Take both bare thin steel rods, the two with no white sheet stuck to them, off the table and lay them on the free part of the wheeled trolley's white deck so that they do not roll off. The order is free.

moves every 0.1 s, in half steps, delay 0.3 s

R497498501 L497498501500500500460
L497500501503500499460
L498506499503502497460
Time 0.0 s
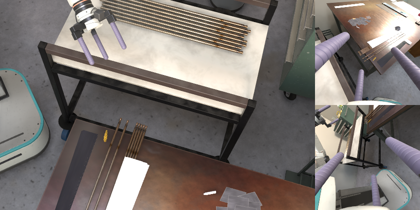C563 R334821390586543528527508404116e184772387 L471794444546548425432465436116e413811572

L498516495509506493460
L498526490517508490460
L498534488523510486460
L497542486527512483474
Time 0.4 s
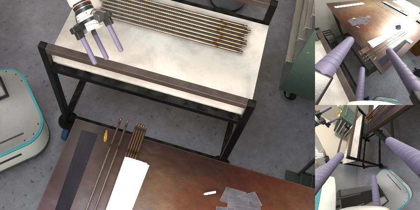C563 R334821390586543528527508404116e184772387 L471796443546550426430470436074e414809572

L498546484527512483500
L498544484527512483500
L497544486527512483500
L497544486528512484500
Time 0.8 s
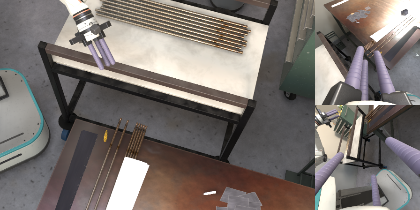C563 R334821390586543528527508404116e184772387 L471805440546558433422491438032e419802572

L499544487529512482500
L498544484527512481500
L498544484527512483500
L499542487527514483500
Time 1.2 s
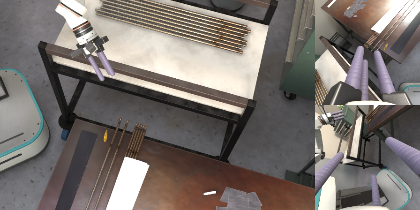C563 R334821390586543528527508404116e184772387 L471815436548565442417514447032e425794568

L499542487528514484500
L499542487528512484500
L498542484527512481500
L497542486527512481500
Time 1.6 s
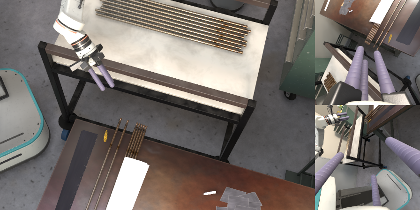C563 R334821390586543528527508404116e184772387 L471824433551570450415533459032e431789564

L499540487527512483500
L500542485527512483500
L501546483528512484500
L499548482529512482500
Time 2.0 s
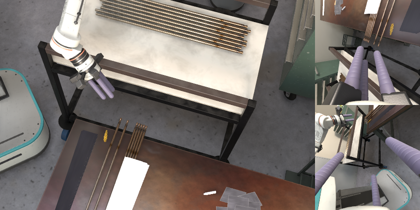C563 R334821390586543528527508404116e184772387 L471834429557572460418551476032e439782554

L500554480527512481500
L498560478527512483500
L499558476526512485500
L500550478523510486500
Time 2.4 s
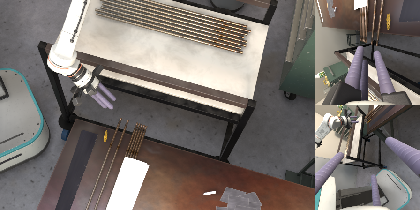C563 R334821390586543528527508404116e184772387 L472847425564571471425566499032e448777536

L500538485517508490500
L498524490511506494500
R498498504 L497510497
L497502501501500498500
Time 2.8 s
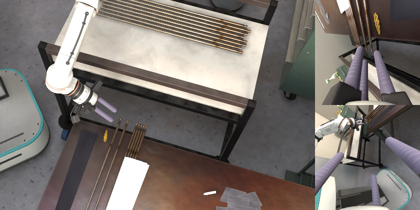C563 R334821390586543528527508404116e184772387 L472859420569569479433572517032e453775520

hold
hold
hold
hold
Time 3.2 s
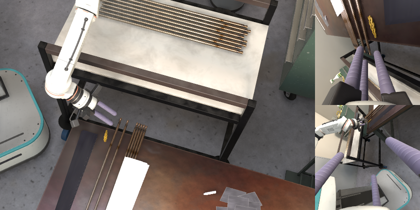C563 R334821390586543528527508404116e184772387 L472861419570568479435573519032e453774517

hold
L498496504
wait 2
L500498500
L504502500
L512510498
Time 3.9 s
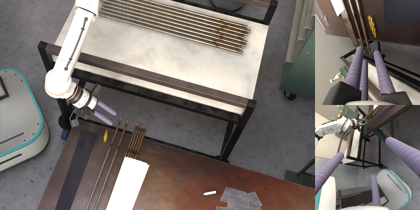C563 R334821390586543528527508404116e184772387 L472860419570568479435573519032e453774517

L521520496
L528526494
L529526493500502500500
L526524496e499510491
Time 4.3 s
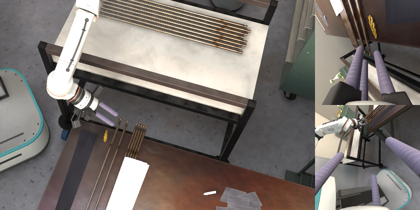C563 R334821390586543528527508404116e184772387 L474862419570568479435573519032e453775517

L517514496e499510493
L509506499
hold
L499500502
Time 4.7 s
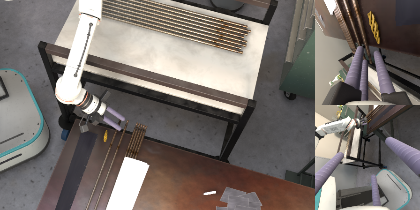C563 R334821390586543528527508404116e184772387 L480868417570568479435573520032e453776514

L497498501500500500468
hold
hold
hold
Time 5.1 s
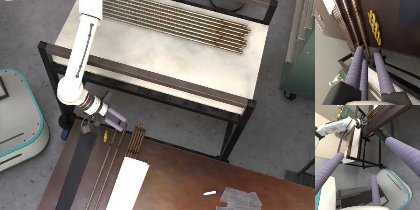C563 R334821390586543528527508404116e184772387 L481869417570568479435573520032e453777514

hold
L500498500
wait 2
L499490508
L499480517503500499500
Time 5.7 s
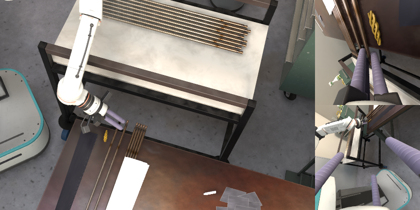C563 R334821390586543528527508404116e184772387 L481869417570568479435573520016e453777514

L503466534505498498500
L504456552505498498500
L507450572508498497500
L508448586508496497500
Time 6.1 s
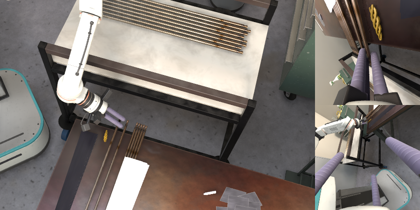C563 R334821390586543528527508404116e184772387 L481866419570568480435573521016e453776516

L509448593508496497500
L509450593508496497500
L508452594506496496500
L509456597506494496500
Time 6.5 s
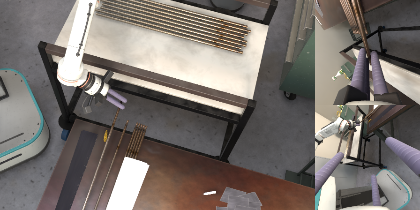C563 R334821391586543528527508404116e184772387 L483856436571569485436572525016e449777533

L510466600505494498500
L510474600e427518587
L509486597501496498500e423514581
L509498593e422518567
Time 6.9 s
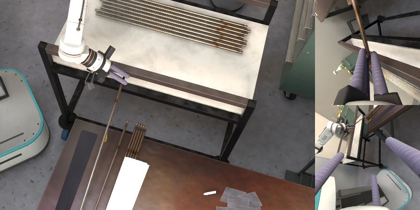C563 R334821391586543528527508404116e184772387 L485846457573568491436572527016e437783557

L507512577498494499500e433520552
L505524556496494500500e450512536
L502528531496496500500e470510520
L500528515496498500500e484512508
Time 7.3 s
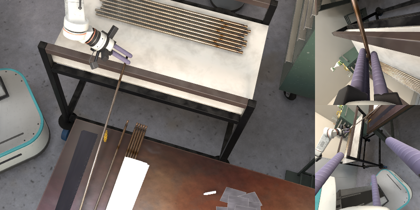C563 R334821391586543528527508404116e184772387 L487845478573568492436572527016e419788575

L500518506e495508502
L498510504e499504502
Le504496500
hold
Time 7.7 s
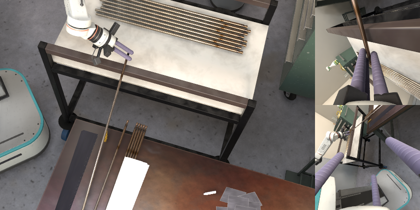C563 R334821390586543528527508404116e184772387 L488851484573568490435572523016e410791581

hold
L497498501500500500516
hold
hold
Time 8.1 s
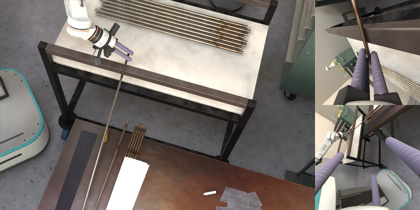C563 R334821391586543528527508404116e184772387 L488852484573568490435573523016e410792581

hold
hold
hold
L493492501
L485482500
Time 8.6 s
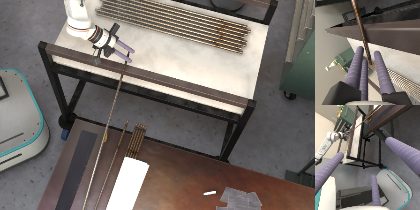C563 R334821391586543528527508404116e184772387 L487852484573568490435573523032e410792581

L475468492497504503500
L470460479494510508490
L469462459490514513500
L474470444488518519500
L480486433484522522500
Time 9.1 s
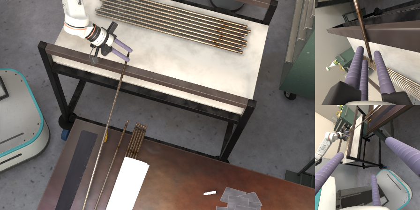C563 R334821390586543528527508404116e184772387 L485849483572569489435572523032e408791582

L485500427484524522500
L486506425484524522500
L483508426484524524500
L483508426484526524500
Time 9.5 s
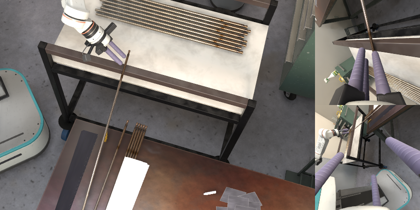C563 R334821390586543528527508404116e184772387 L479843471560576473429565526022e410793581

L483506426484526524500
L483506426484524524500
L483506426484524524500
L483506428484524524500
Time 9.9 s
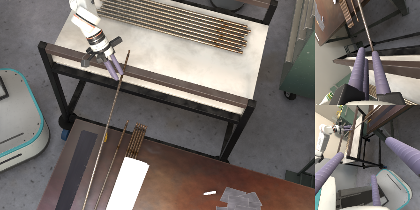C563 R334821390586543528527508404116e184772387 L476845454540580455424556533022e418794575

L483506428482524523500
L483508428483524521500
L483510426485522520500
L484512428488520519500
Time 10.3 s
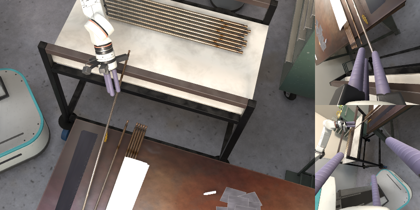C563 R334821390586543528527508404116e184772387 L473846437515579440421546541022e427793567

L486514436489516515500
L490512450491512511500
L492508466492508508500
L495504485
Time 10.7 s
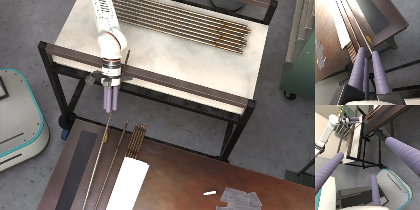C563 R334821391586543528527508404116e184772387 L469849420492572431422539549022e438788554

hold
hold
hold
hold
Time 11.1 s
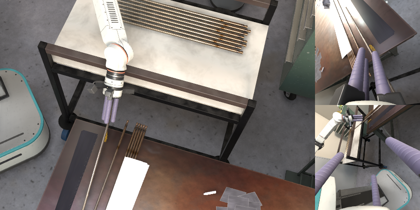C563 R334821390586543528527508404116e184772387 L468851412484568428423537552022e443782546

L496498498
hold
hold
hold
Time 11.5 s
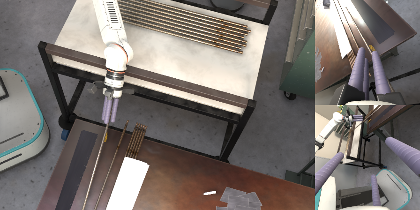C563 R334821391586543528527508404116e184772387 L468851412484568428423537552022e443783546

L498502499
L497508497
L495518491
L494524489
L495524487
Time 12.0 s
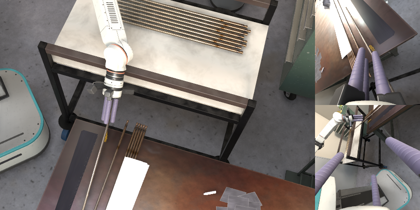C563 R334821391586543528527508404116e184772387 L468851412484568428423537552022e444782546

L494520489
L494514493
L496508498
L498500499
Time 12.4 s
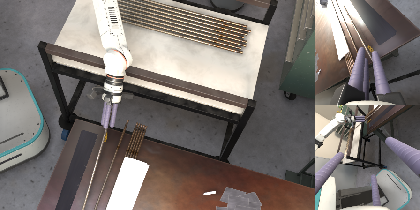C563 R334821390586543528527508404116e184772387 L467857409484568428423537552022e446779541

hold
hold
L499496502500500500478
hold
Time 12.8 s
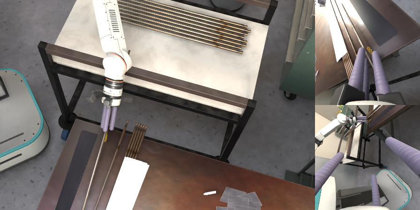C563 R334821391586543528527508404116e184772387 L467859408484568428423537552022e447777539

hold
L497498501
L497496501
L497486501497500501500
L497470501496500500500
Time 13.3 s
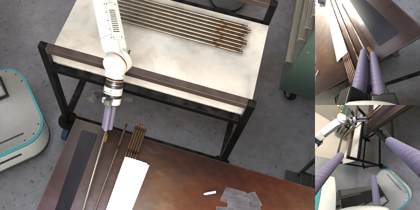C563 R334821391586543528527508404116e184772387 L467859408484568428423537552011e447777539

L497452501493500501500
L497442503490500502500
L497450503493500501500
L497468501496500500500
